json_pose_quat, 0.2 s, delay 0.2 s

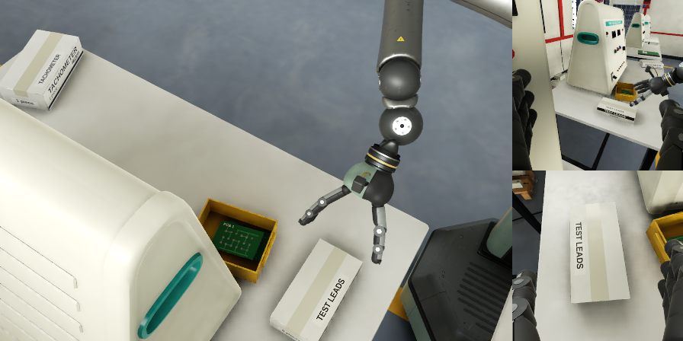R 472 -438 861, 70 -2 -71, -2 -100 0, 126, tips 0 -75 145, 23 74 147, 0 74 147, -23 74 147. L 503 19 1113, 37 -93 -7, -93 -37 -2, 126, tips 0 76 145, 23 -74 147, 0 -74 147, -23 -74 147. Camera 987 -334 1755, -50 -29 -81, -54 84 3
{"right": {"position": [0.472, -0.438, 0.861], "rotation": [0.005, 0.926, -0.010, 0.379], "gripper": 0.126, "thumb": [0.000, -0.075, 0.145], "index": [0.023, 0.074, 0.147], "middle": [0.000, 0.074, 0.147], "ring": [-0.023, 0.074, 0.147]}, "left": {"position": [0.503, 0.019, 1.113], "rotation": [0.376, 0.603, -0.415, 0.568], "gripper": 0.126, "thumb": [0.000, 0.076, 0.145], "index": [0.023, -0.074, 0.147], "middle": [0.000, -0.074, 0.147], "ring": [-0.023, -0.074, 0.147]}}

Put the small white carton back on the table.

{"right": {"position": [0.455, -0.437, 0.871], "rotation": [0.004, 0.926, -0.009, 0.377], "ring": [-0.023, 0.073, 0.147]}, "left": {"position": [0.504, 0.019, 1.113]}}
